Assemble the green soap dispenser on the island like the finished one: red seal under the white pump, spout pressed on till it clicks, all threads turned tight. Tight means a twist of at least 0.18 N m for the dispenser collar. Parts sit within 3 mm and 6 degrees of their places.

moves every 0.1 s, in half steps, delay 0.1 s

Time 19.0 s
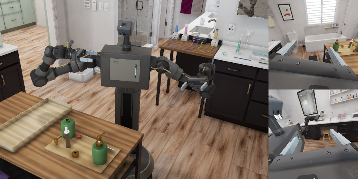C528 R443646631599507489489500401110e342696654 L586670578445507417421530554110e640716665

E442520
hold
hold
hold
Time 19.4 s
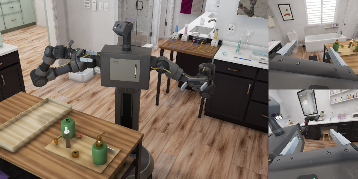C528 R443646631599507489489500401110e342696654 L586670578445507417421530554110e640716665

hold
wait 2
R494508492501504502460 L490506492502502499460
R485518482505510504460 L473514482504506499460
R470534465507520507460 L449528465507512500460
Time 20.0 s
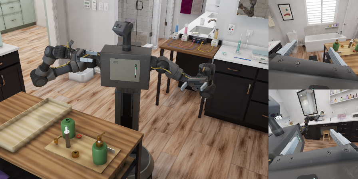C528 R443646631599507489489500401110e342696655 L586670578445507417422530554110e640716665

R459546448511526509460 L428538453510516500460
R452556439512532511460 L415546445512518499470
R447560435514534512460 L408548445512518499500
R448560436513534515500 L404550447512518499500e489478432
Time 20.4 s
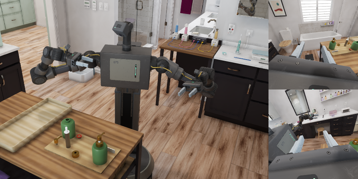C528 R436654621595514473473506404060e339696664 L573677569437513423427526564051e641711659

R448560436515534514500 L402550454513520498500e473496416
R448560436515536514500 L400548458512520496500
R445562436514536512500 L395548462512520496500
R443562437512536514500 L391546467512518496500
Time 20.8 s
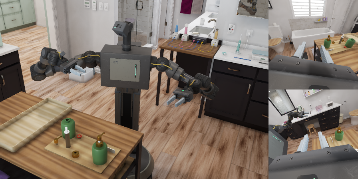C528 R426666609585526454450511414034e336694672 L555687559428520433437521574050e637710643

R443562437514534512500 L388546473511518495500
R442560438515536514500 L387544479511518495500
R445560439515536514500 L388546483511518495500
R443560440515536514500 L389544488511518495500
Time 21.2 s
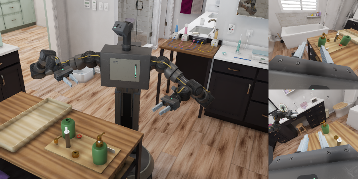C528 R415678596570537439431513429034e335692674 L533696554421527444447517583050e624714625

R444558441514534512500 L391544494511518495500
R443558440512534514500e506494474 L388542498508518494500
R444560441512534514500e504484478 L389542502508516494500
R444560441514536512500e503480476 L388542508508516494500
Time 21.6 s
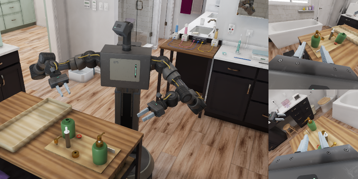C528 R405689585553548430417512446034e336692670 L514704552417532455457513589050e608718612

R443558443514536512500e507480468 L390542514509516491500
R443558443515536514500e508480463 L391540518509516491500
R444558444514534512500e513476459 L392540520507516493500
R446556445512534514500e513480456 L392540527507516493500
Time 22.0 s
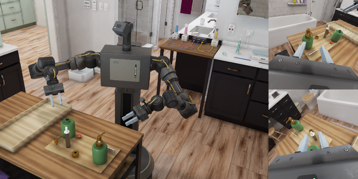C528 R392702572528560425405508471034e337688664 L489713554414539468469509595050e591720603

R450552450511532512500e513482459 L393542532507516493500
R461538462509524509500e515488462 L393538536507516493500
R474526474506516505500e508490477 L396538539506514491500
R488514489502510503500 L396538544506514491500
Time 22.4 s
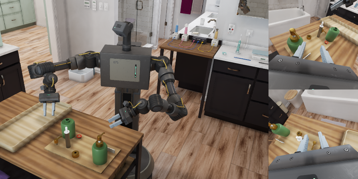C528 R382712563507567426400501491034e339685657 L468721559413545480480506598050e574721598

R495502496501504502500 L397536548504514492500
L402538552504516492500e410504497
L403536553504516492500
L404540555506514491500
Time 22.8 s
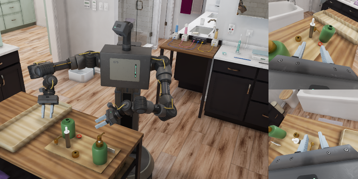C528 R380714561504568427400500495034e340684655 L447729568414551490491503600050e556721596

L406544551504512492500
L416558540503510493500
L431570524
L455564509
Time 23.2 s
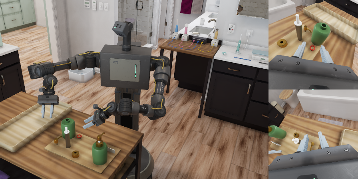C528 R380714561504568427400500495034e340684655 L428738578417555500500500600050e540721598

L475546503500500500500
L492522499
hold
L500500500
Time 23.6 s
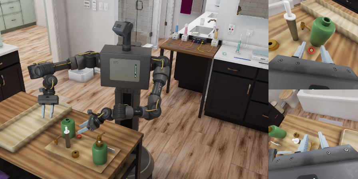C528 R380714561504568427400500495034e340684655 L422748579417556501501500600050e534724601

hold
hold
L498508501
L496518501
L490536502
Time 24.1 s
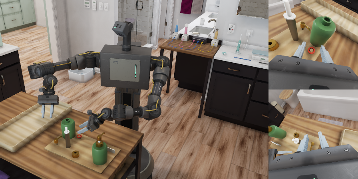C528 R380714561504568427400500495034e340684655 L421748579417556500501500600050e534725601

L486546500
L491544501
L497534500e495518513
L500520500
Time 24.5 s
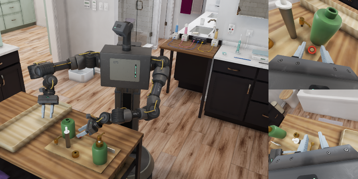C528 R380714561504568427400500495034e340684655 L419755579417556501501500600050e533727603

L500512500
L500506500
hold
hold
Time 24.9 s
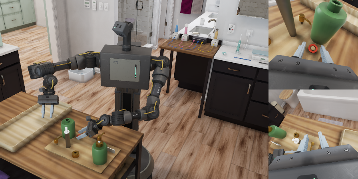C528 R380714561504568427400500495034e340684655 L419759579417556501501500600050e532729604

L501498502500500500474
hold
L500500500
hold
L500500500
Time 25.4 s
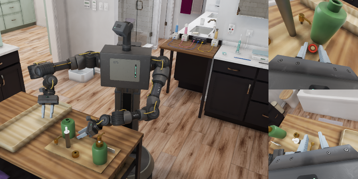C528 R380714561504568427400500495034e340684655 L419759579417556501501500600030e532729604

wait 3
L500494500
L500484500
L500462500
L500442500500498500500
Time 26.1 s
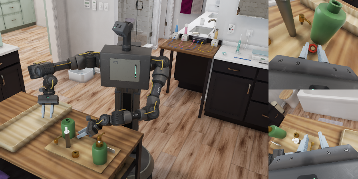C528 R380714561504568427400500495034e340684655 L419758579417556501501500600029e532729604

L502420499500496500500
L500408500500496500500
L497402500500496500500
L492404503500496500500e479454481
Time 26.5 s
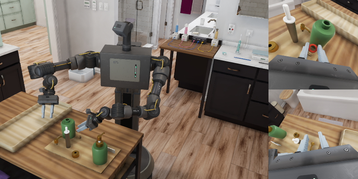C528 R380714561504568427400500495034e340684655 L419744579417556499498500600029e532723600

L471418511500494500500
L446438521500494500500
L425464529500494500500
L420486529
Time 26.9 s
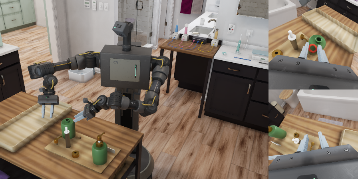C528 R381714561504568427400500495034e340684655 L414728581417556496495500600029e525714598

L442504521500496500500
L466512511
hold
L498504501
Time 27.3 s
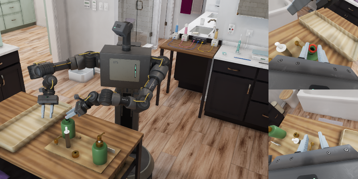C528 R380714561504568427400500495034e340684655 L402727585418556494492500600029e515711601

hold
hold
hold
L501506502
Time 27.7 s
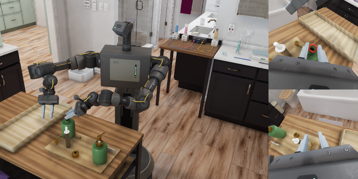C528 R380714561504568427400500495034e340684655 L401728585417556493492500600029e515711601

L503512500
L503516500
L500514500
L500512500
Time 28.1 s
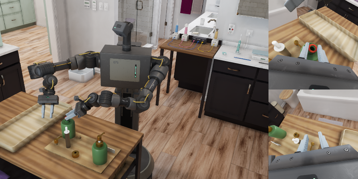C528 R380714561504568427400500495034e340684655 L401729585417556494492500600029e516713601

L500508500500500500515
hold
hold
hold
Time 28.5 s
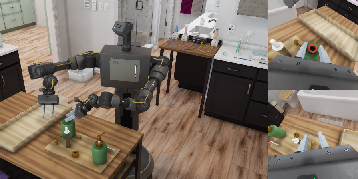C528 R380714561504568427400500495034e340684655 L401731585417556494492500600040e516714602

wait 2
R512504499500502500500 L506492501
R524510500501504502500e506490484 L513484501500498500500
R546520499503506500500e514482468 L530476504498496501500e519510496
R562526501506508501500e520474452 L549476510500492503540
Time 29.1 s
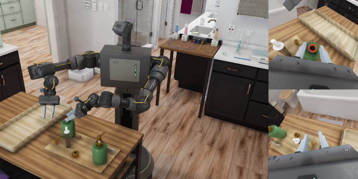C528 R382715561503568427400500496034e341684653 L402731586417556494492500600044e517713601

R574534501507510500500e533474435 L570492519500488503540
R579532501507510500500e543466428 L586508525501482504540
R579534501507510500500e548460425 L596520528499478506540
R573532503507508500500e550458433 L597524530499478506500
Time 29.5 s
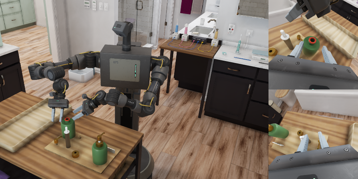C528 R396721561499571430400500502034e347679642 L414728589417554486484500599071e526721601

R556524502506508501500e546464443 L593524532499478506500
R536516502e532476463 L587522529499480506500e568550520
R518508502502502499500 L568516523500484503500e551536513
L544512513501490502500
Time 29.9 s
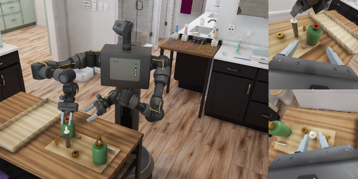C528 R407726561495574433400500507034e355672631 L433732594418551473469500595097e541733606

L519504506
L505504504500498500500
hold
hold
